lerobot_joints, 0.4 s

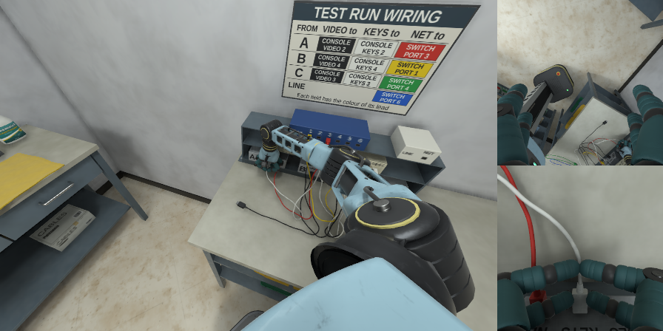R joints 45 51 -45 58 63 -81 -34, 520 -478 38, 2 -2 -100, 84 54 0, 0, tips 19 -7 107, 19 7 107, -19 13 108, -19 -14 108. L joints 148 17 -146 40 -33 115 -17, 500 277 574, 0 0 -100, 91 -43 0, 112, tips 19 66 131, 19 -66 131, -19 -66 131, -19 66 131. Torso joints 765. Base. Head -38 45. Camera 118 -51 647, 56 -44 -71, -62 -79 0
{"right_j1.pos": 44.8, "right_j2.pos": 51.2, "right_j3.pos": -44.7, "right_j4.pos": 58.3, "right_j5.pos": 62.6, "right_j6.pos": -81.0, "right_j7.pos": -34.5, "right_grip.pos": 0, "right_thumb_x.pos": 18.6, "right_thumb_y.pos": -7.5, "right_thumb_z.pos": 107.3, "right_index_x.pos": 18.6, "right_index_y.pos": 6.9, "right_index_z.pos": 107.0, "right_middle_x.pos": -18.6, "right_middle_y.pos": 13.5, "right_middle_z.pos": 107.7, "right_ring_x.pos": -18.6, "right_ring_y.pos": -14.1, "right_ring_z.pos": 108.1, "left_j1.pos": 147.9, "left_j2.pos": 16.9, "left_j3.pos": -145.8, "left_j4.pos": 40.4, "left_j5.pos": -33.4, "left_j6.pos": 114.8, "left_j7.pos": -17.0, "left_grip.pos": 100, "left_thumb_x.pos": 18.6, "left_thumb_y.pos": 66.1, "left_thumb_z.pos": 131.1, "left_index_x.pos": 18.6, "left_index_y.pos": -66.1, "left_index_z.pos": 131.0, "left_middle_x.pos": -18.6, "left_middle_y.pos": -66.1, "left_middle_z.pos": 131.0, "left_ring_x.pos": -18.6, "left_ring_y.pos": 66.1, "left_ring_z.pos": 131.0, "t1.pos": 764.5, "forward.pos": 0.0, "left.pos": 0.0, "turn_left.pos": 0.0, "pan.pos": -38.1, "tilt.pos": 45.0}

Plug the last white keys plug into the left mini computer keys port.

{"right_j1.pos": 44.9, "right_j2.pos": 51.3, "right_j3.pos": -44.7, "right_j4.pos": 58.3, "right_j5.pos": 62.6, "right_j6.pos": -81.0, "right_j7.pos": -34.5, "right_grip.pos": 19, "right_thumb_x.pos": 18.6, "right_thumb_y.pos": -19.5, "right_thumb_z.pos": 109.3, "right_index_x.pos": 18.6, "right_index_y.pos": 18.6, "right_index_z.pos": 109.3, "right_middle_x.pos": -18.6, "right_middle_y.pos": 19.5, "right_middle_z.pos": 109.7, "right_ring_x.pos": -18.6, "right_ring_y.pos": -19.6, "right_ring_z.pos": 109.4, "left_j1.pos": 148.0, "left_j2.pos": 16.9, "left_j3.pos": -145.8, "left_j4.pos": 40.6, "left_j5.pos": -33.4, "left_j6.pos": 114.8, "left_j7.pos": -16.9, "left_grip.pos": 100, "left_thumb_x.pos": 18.6, "left_thumb_y.pos": 66.1, "left_thumb_z.pos": 131.1, "left_index_x.pos": 18.6, "left_index_y.pos": -66.1, "left_index_z.pos": 131.0, "left_middle_x.pos": -18.6, "left_middle_y.pos": -66.1, "left_middle_z.pos": 131.0, "left_ring_x.pos": -18.6, "left_ring_y.pos": 66.1, "left_ring_z.pos": 131.0, "t1.pos": 764.5, "forward.pos": 0.1, "left.pos": -0.2, "turn_left.pos": 0.0, "pan.pos": -38.0, "tilt.pos": 44.9}
